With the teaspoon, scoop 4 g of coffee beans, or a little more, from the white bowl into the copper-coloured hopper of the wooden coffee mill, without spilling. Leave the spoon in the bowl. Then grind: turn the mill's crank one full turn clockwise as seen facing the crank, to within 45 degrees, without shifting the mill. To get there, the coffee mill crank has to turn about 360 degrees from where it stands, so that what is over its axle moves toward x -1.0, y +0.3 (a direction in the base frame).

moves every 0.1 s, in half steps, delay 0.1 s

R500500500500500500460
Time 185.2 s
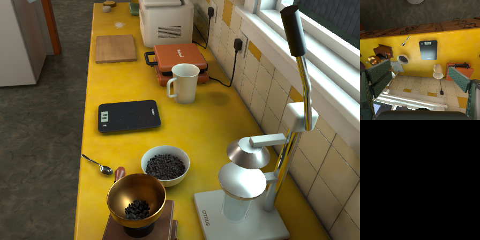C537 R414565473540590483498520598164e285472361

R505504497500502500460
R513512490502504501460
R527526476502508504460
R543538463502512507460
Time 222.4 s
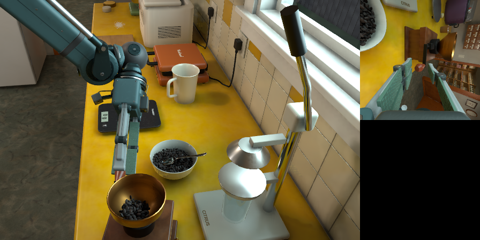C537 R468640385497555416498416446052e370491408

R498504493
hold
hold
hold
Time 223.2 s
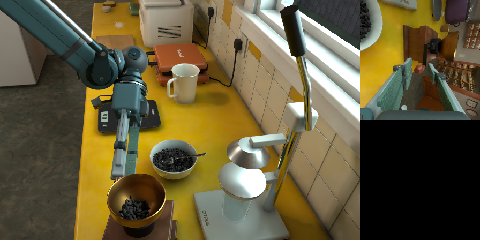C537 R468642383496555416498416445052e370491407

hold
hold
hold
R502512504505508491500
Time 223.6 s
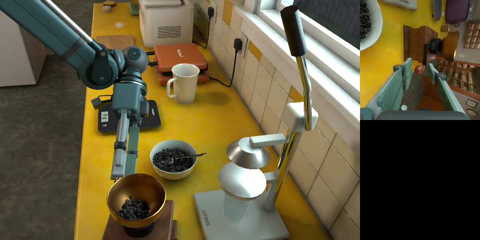C537 R468642383496555416498416445052e370491407

R506526508514514480500
R515540507523526465500
R522548505533538450500
R534548499541548440500
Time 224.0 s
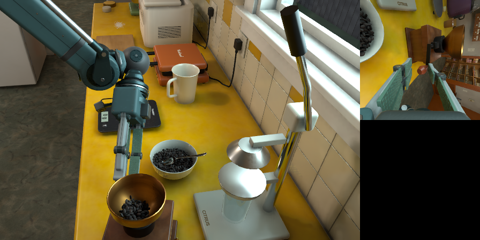C537 R469647384496563422479423440052e371491405

R541538494543552437500
R547530489543554434500
R551522488538556431500
R554512487530558429500
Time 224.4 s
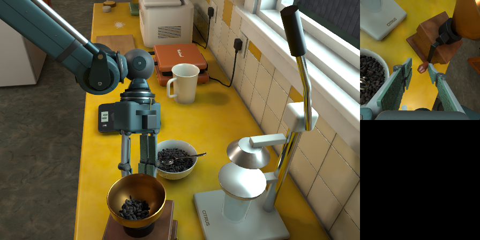C537 R478656383503583444427464442052e367488397

R559506488520560431500
R559496488510560434500
R556488489502560434500
R548478492498560436500
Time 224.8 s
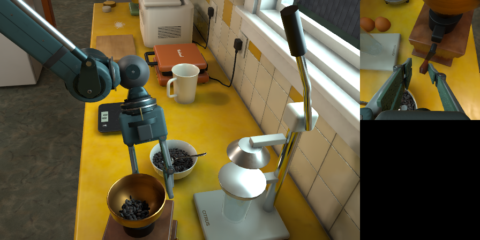C537 R491657380522585452403516483052e366487393

R543472491494562438500
R535462492491564438500
R529454496491564438500
R521452496492558447500
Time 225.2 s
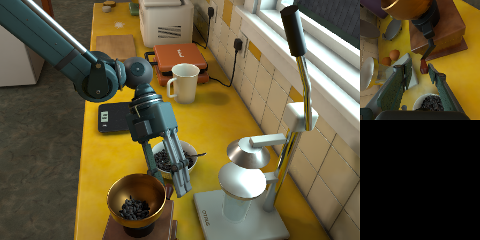C537 R500652378532570436423559526052e371490398

R515460497492546460500
R507474498493528477500
R503490500495510491500
R500498500497502497500
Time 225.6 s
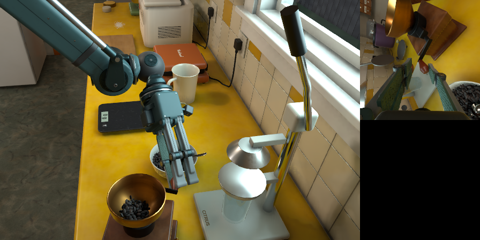C537 R503643378527558423458579545052e376494403

hold
hold
hold
hold
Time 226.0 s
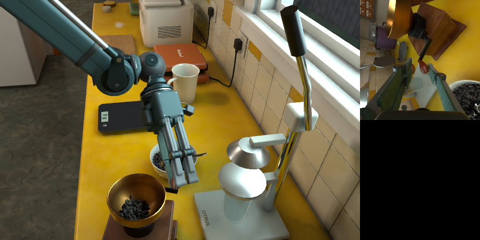C537 R503643378527557422459580545052e377494403

hold
hold
hold
hold
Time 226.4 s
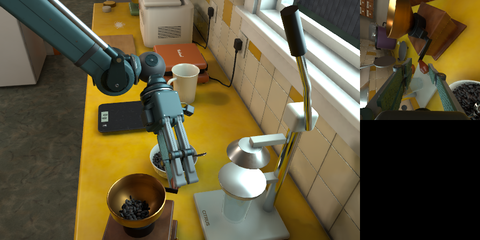C537 R503643378527557422459580544052e377494403

hold
hold
hold
R497506500493492518500
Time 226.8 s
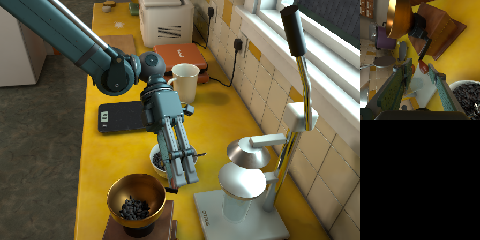C537 R503643378527557422459580544052e377494403

R495512503485482537500
R495516509478474559500
R494514511472468575500
R498508509474466582500
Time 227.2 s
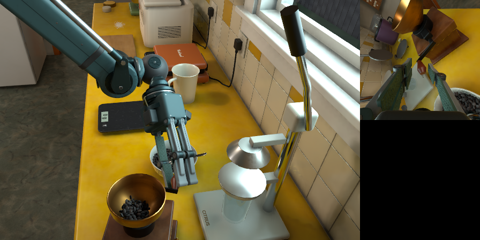C537 R502645379522555420434569530051e380497405

R498500506477468585500
R501498506482470589500
R502498507486470590500
R502496504491470588500
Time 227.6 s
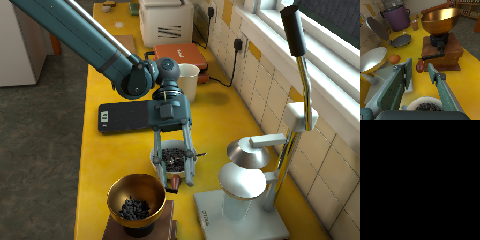C537 R502646380509550414401515499052e388503409

R502498504493468585500
R502500501497466583500
R500500500500466582500
R500500497503464582500
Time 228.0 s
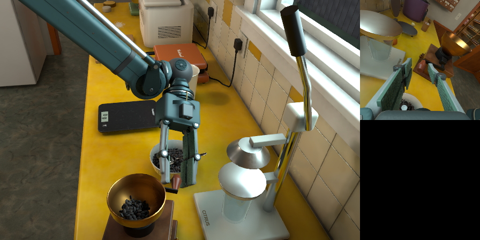C537 R502646381498548412416452475052e393508411

R503502497504464583500
R502502494506462582500
R502502494505460579500
R498496493506462572500
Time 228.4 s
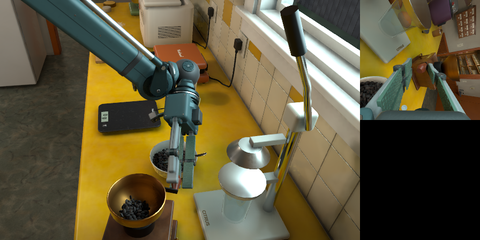C537 R503646380493548412471415456052e395510410

R501494493506468562500
R499478492503488525500
R499460492496512476500
R492448494493530442500
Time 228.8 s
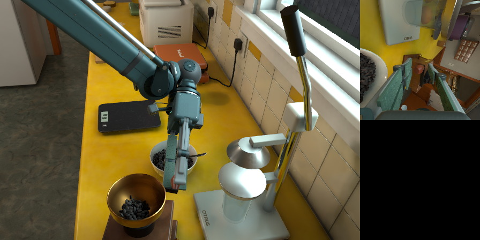C537 R503644379492548412517414452052e395509409

R483446496489538424500
R472448500487540417500
R463454504487540417500
R458462504489538419500
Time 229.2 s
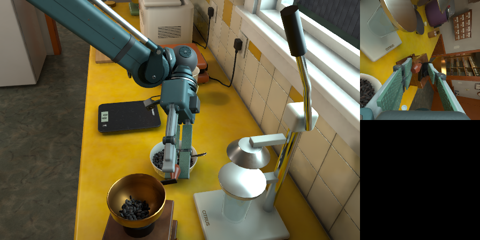C537 R499632378493546412459418460052e387502407

R454472506489536419500
R448482507488536416500
R445490507490534414500
R442500507491532413500
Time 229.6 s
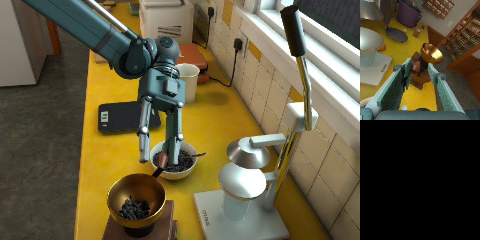C537 R489626380498543410410460484052e377496407

R445510507489530412500
R447522508491526410500
R450534508492522411500
R454542506492518411500
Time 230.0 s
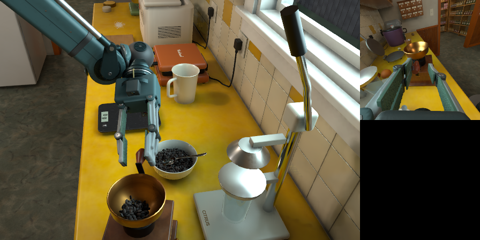C537 R477628381506535407404529504052e372493410

R465552505493514414500
R473558504493510422500
R482564503492508434500
R487556513493504448500
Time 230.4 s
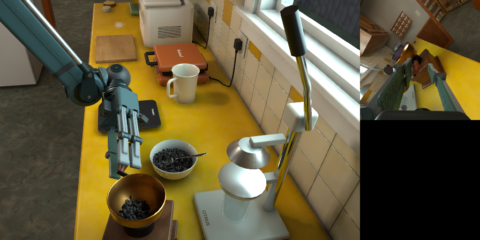C537 R468638382517521404443582507052e379499418

R492536535497498466500
R488512565500492482500
R486496597502486494500
R482488604502484501500
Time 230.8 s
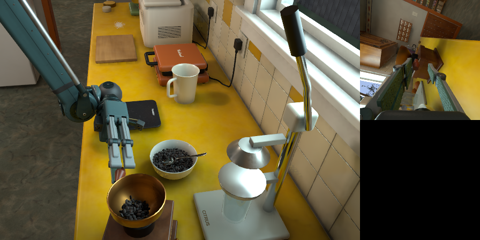C537 R465646390525510404470595502052e386509429

R486490581502486501500
R492496551502490501500
R495498525
R501498508
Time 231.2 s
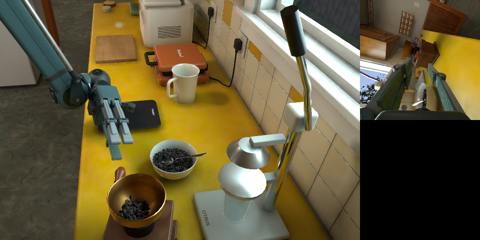C537 R462644408536511407470596500052e378507437

hold
R500500500
hold
hold
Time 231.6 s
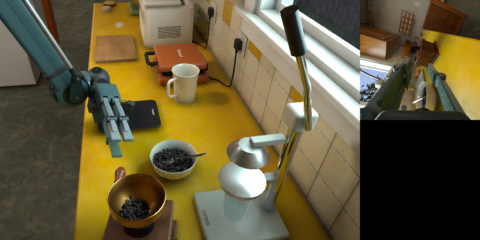C537 R461644409536511407470595500052e378507437

hold
hold
hold
hold
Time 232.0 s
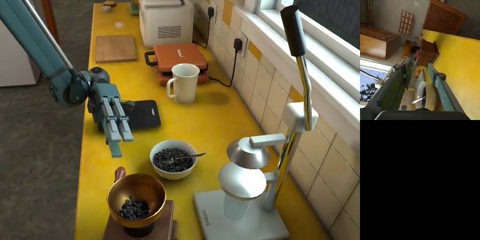C537 R461644409536511407470595500052e378507437

hold
hold
hold
hold
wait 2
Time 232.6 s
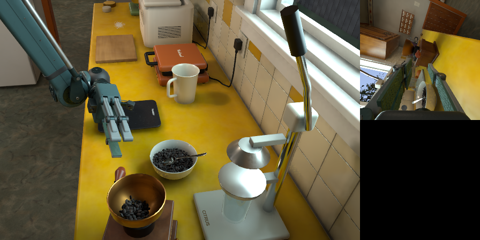C537 R461644409536511407470595500052e378507437

hold
hold
hold
hold
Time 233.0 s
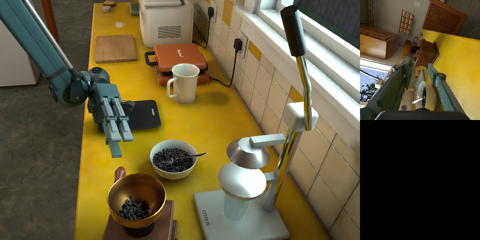C537 R461644409536511407470595500052e378507437

hold
hold
hold
hold
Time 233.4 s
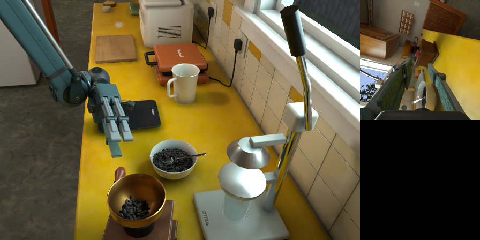C537 R461644409536511407470595500052e378507437

done
